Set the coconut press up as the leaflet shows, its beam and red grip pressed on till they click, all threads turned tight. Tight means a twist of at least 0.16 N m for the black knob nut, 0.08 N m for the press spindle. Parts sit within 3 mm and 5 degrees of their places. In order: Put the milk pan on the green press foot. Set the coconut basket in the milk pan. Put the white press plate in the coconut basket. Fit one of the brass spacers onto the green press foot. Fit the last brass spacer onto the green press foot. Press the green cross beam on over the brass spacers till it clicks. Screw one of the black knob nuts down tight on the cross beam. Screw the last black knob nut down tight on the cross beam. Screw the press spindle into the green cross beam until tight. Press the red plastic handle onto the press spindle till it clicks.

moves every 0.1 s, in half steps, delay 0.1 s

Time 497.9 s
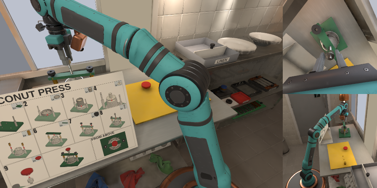C540 R421581400500600500503500600034

R504498501500374500500
R503496499500372500500
R503496499500372500500
R503496497500372500500
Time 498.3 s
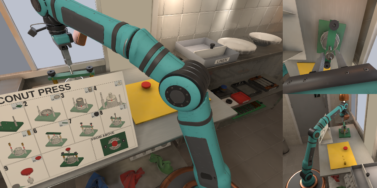C540 R421581400500600500432500574034

R504498499500372500500
R504498498500372500500
R502496500500372502500
R502496498500372502500
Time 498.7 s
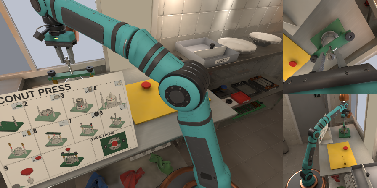C540 R421581400501600500400501502034

R502496498500372500500
R503498499500372500500
R503498499500372500500
R504496499500372500500
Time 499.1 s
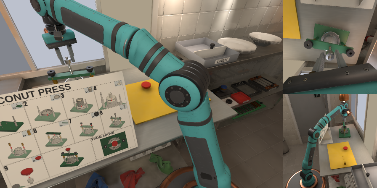C540 R421581400501600500430501429034

R504496500500372500500
R504496499500372500500
R502498500500372500500
R502496498498372500500
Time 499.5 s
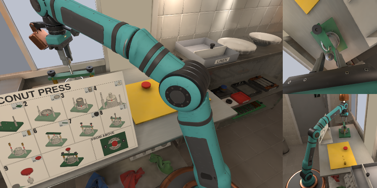C540 R421581400500600501503501400034

R502496499498374500500
R503496499500374500500
R503498500500372500500
R504496499500372500500
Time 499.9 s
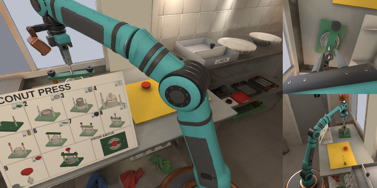C540 R421581400500600500574500433034

R503498498499372498500
R504496499500372500500
R502496500500372500500
R502496498500374500484
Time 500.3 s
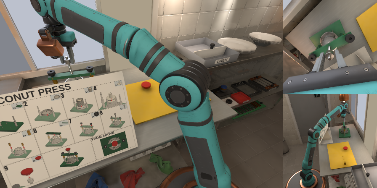C540 R421581400500600500600500508034

R502498499501412498500
R503498499500468500500
R503498500500536500500
R504498498500586500500
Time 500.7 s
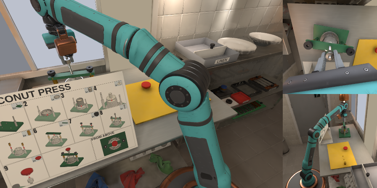C540 R421581400500600500580500560025

R503498499500616500500
R504498500500626500504
R504498499500628500500
R504498498500628500500
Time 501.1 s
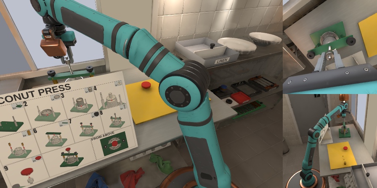C540 R421581400500600500600500502025

R504498499500628500500
R504498498500628500500
R504498499500628500500
R504498499500628500500
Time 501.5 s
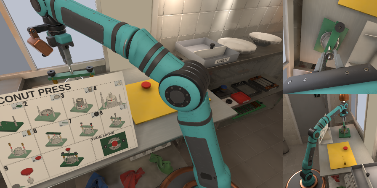C540 R421581400500600500571500429025

R506498499502628501500
R504498500502628501500
R504498499500628500500
R504498498502628500500
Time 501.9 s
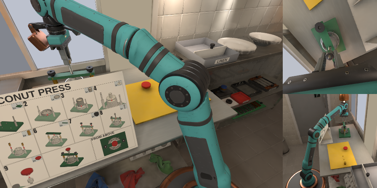C540 R421581400500600500497500400025

R504498499502628500500
R504500498502628499500
R504500499502628499500
R504500498500628500500
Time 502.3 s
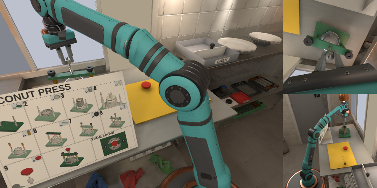C540 R421581400500600500426500433025

R505500499500628500500
R505500498502628501500
R504500499502628500500
R504500498500628500500
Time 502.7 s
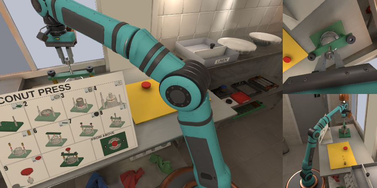C540 R421582400500600500400500507025

R504500499500628500500
R504500498500628500500
R503500497500628500500
R504500498500628500500
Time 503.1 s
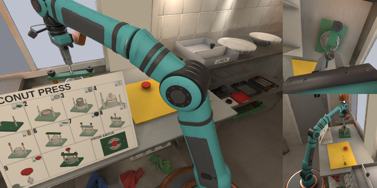C540 R421582400500600500436500577025

R504500497500628500500
R502500499500606500500
R504498498500564500500
R504498500500526500500
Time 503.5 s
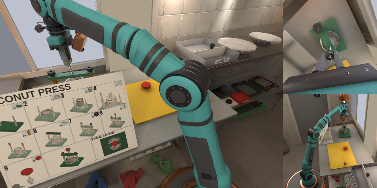C540 R421582400500600500509500600025

hold
hold
hold
R504498499500488500510
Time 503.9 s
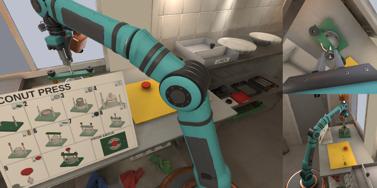C540 R421582400500600500520500598025

R504498499500472500509
R504498497500436500500
R502498498500402500500
R502498498500380500500
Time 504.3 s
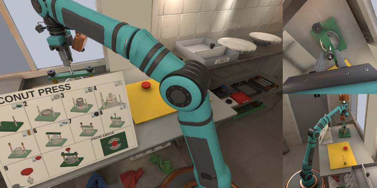C540 R421582400500600500495500600034

R502496498500374500500
R503496499500372500500
R503496499500372500500
R503498500500372500500
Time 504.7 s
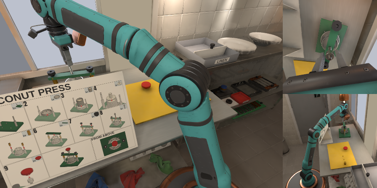C540 R421582400500600500425500566034

R503498498500372500500
R504496498500372500500
R503496497500372502500
R504496498500372502500
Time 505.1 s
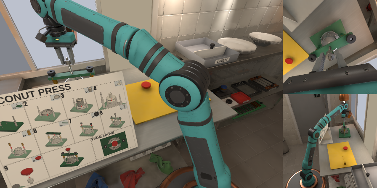C540 R421582400501600500400501492034

R504496499500372500500
R503496499500372500500
R503498499500372500500
R503498500500372500500
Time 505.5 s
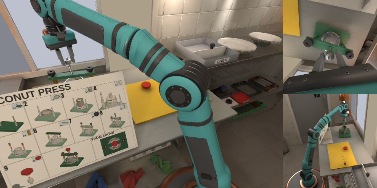C540 R421582400500600500437501422034

R504496499500372500500
R502496499500372500500
R502496498498372500500
R502496498498372500500
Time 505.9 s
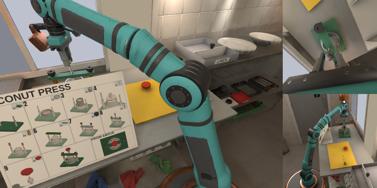C540 R421582400500600501513501401034

R502498499500372500500
R503498499500374500500
R504496498500374500500
R503496500500372500500
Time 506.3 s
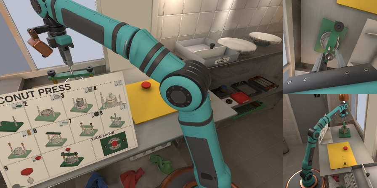C540 R421582400500600501581500441034

R504496500500372500500
R504498499499372498500
R504496498500372498500
R502496498500374500484
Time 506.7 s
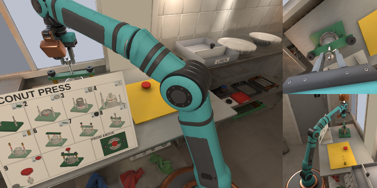C540 R421582400500600500598500517034

R502496499500412500500
R503498499500468500500
R503498500500536500500
R503498500500586500500
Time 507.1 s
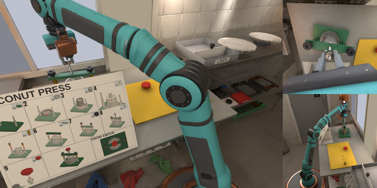C540 R421582400500600500581500558025

R503498499500616500504
R503498499500626500500
R504498499500628500500
R504498500500628500500
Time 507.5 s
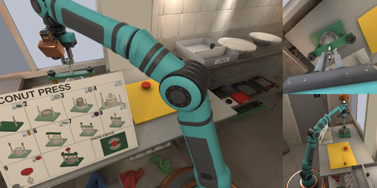C540 R421582400500600500600500492025

R504498499500628500500
R504498500500628500500
R504498499501628502500
R504498499501628501500
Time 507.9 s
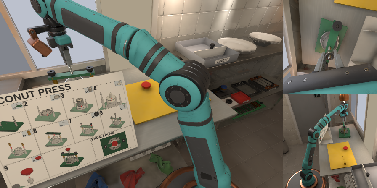C540 R420582400500600500563500422025

R506498499502628501500
R504498500502628501500
R504498499502628500500
R506498498502628500500
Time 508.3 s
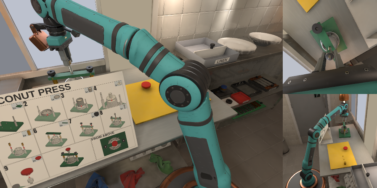C540 R420582400500600500487500401025

R506498499502628500500
R505498497502628499500
R506498498502628499500
R504498498501628499500
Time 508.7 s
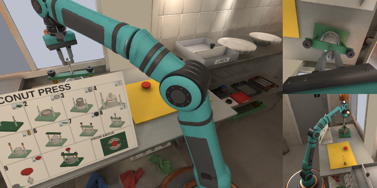C540 R421583400500600500419500441025

R505498499500628500500
R505498497500626500500
R504498499500626500500
R504498498500628500500
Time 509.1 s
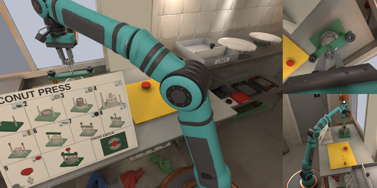C540 R421583400500600500401500517025

R503498497500628500500
R504498498500628500500
R503498497500628500500
R504500498500628500500
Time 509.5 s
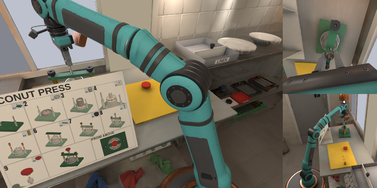C540 R421583400500600500444500583025

R504500497500628500500
R502498499500608500500
R502498498500566500500
hold
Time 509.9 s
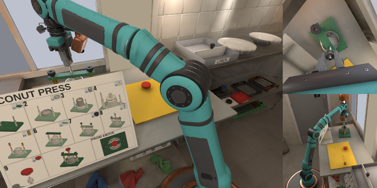C540 R421583400500600500515500599025

hold
hold
R504498499500488500510
R504498499500472500509
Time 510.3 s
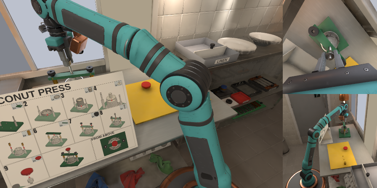C540 R421583400500600500520500598025

R504498499500436500500
R502496498500402500500
R502496498500380500500
R502496498500374500500
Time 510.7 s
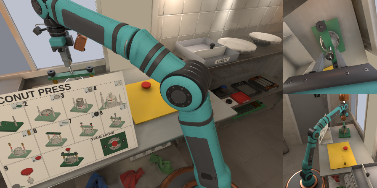C540 R421583400500600500476500597034

R504498499500372500500
R503498499500372500500
R503498500500372500500
R502496499500372500500
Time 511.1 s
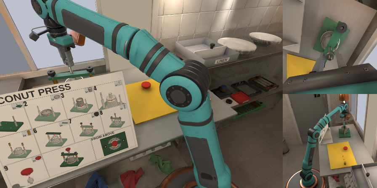C540 R421583400500600500413500550034

R504496498500372500500
R503496497500372502500
R504496498500372502500
R504496499500372500500
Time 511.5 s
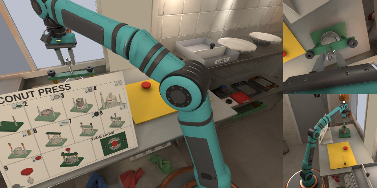C540 R421583400500600500404500472034

R503496499500372500500
R503498499500372500500
R503498500500372500500
R504496499500372500500
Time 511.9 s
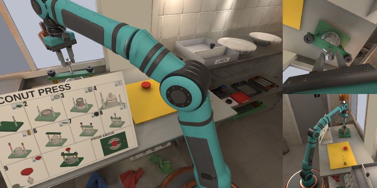C540 R421583400500600501454501411034

R502496499500372500500
R502496498500372500500
R502496498498372500500
R504496499498372500500
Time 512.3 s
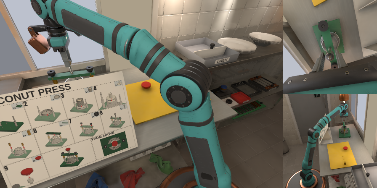C540 R421583400500600501533501405034

R504498500500372500500
R503498500500372500500
R503496497500372500500
R502496499499372498500
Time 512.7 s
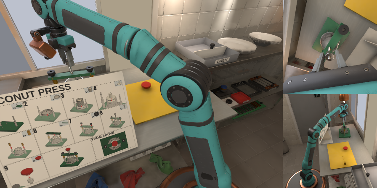C540 R421583400500600501591500459034

R504496499500372500500
R502498500500372500500
R504496498500374500484
R502496499501414498500
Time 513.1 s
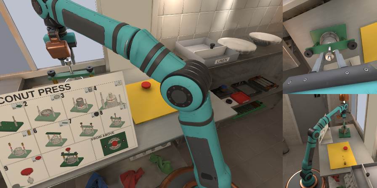C540 R421583400500600500593500537034

R503498499500470500500
R504498498500536500500
R504498498500586500500
R503498499500616500500
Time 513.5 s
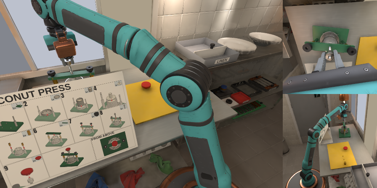C540 R421583400500600500588500548025

R504498500500626500504
R504498499500628500500
R504498498500628500500
R504498499500628500500
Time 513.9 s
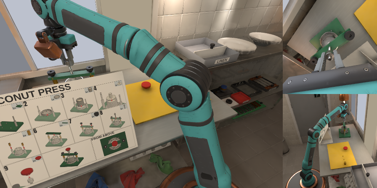C540 R421583400500600500596500472025

R504498499500628500500
R504498499500628500500
R504498499500628500500
R506498499500628500500
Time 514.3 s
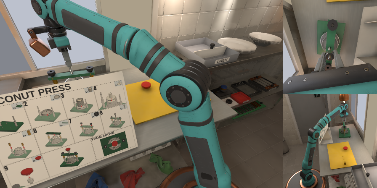C540 R421583400500600500546500411025

R504498500500628500500
R504498499500628500500
R504498498502628500500
R504498499502628500500
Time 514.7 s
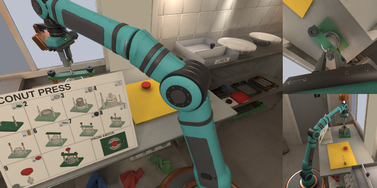C540 R421583400500600500468500405025

R504498498500628500500
R504498499500628500500
R504498498501628499500
R504498498502628501500
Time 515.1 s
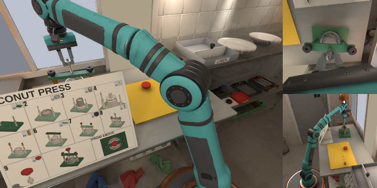C540 R421584400500600500409500458025

R505498498502628501500
R504498499500628500500
R504498498500628500500
R504498499500628500500
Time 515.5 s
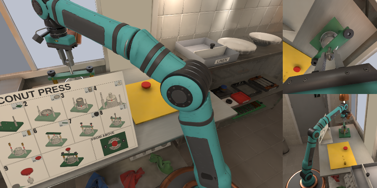C540 R421584400500600500407500536025

R504498498500628500500
R503498497500628500500
R504498498500628500500
R504498497500628500500
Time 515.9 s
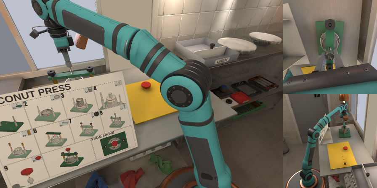C540 R421584400500600500462500593025

R502498499500608500500
R504498498500566500500
hold
hold
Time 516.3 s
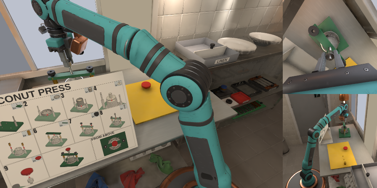C540 R421584400500600500520500598025

hold
R504498499500488500510
R504498499500472500509
R502498500500436500500
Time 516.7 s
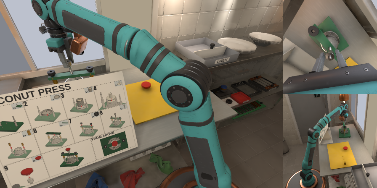C540 R421584400500600500517500599035

R502496498500402500500
R502496498500380500500
R504496499500374500500
R503498499500372500500
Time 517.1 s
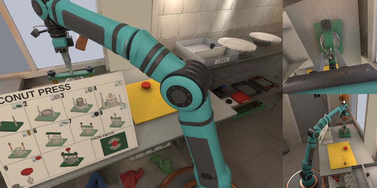C540 R421584400500600500458500591034

R503498499500372500500
R501498499500372500500
R503496498500372500500
R504496498500372500500
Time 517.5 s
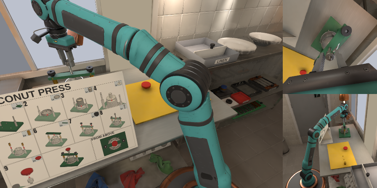C540 R421584400501600500405501532034

R504496499500372502500
R504496500500372502500
R504496499500372500500
R503496499500372500500
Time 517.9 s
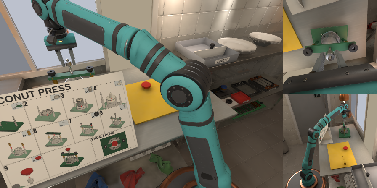C540 R421584400500600500412500453034

R501498498500372500500
R503498500500372500500
R503496498500372500500
R504496499500372500500
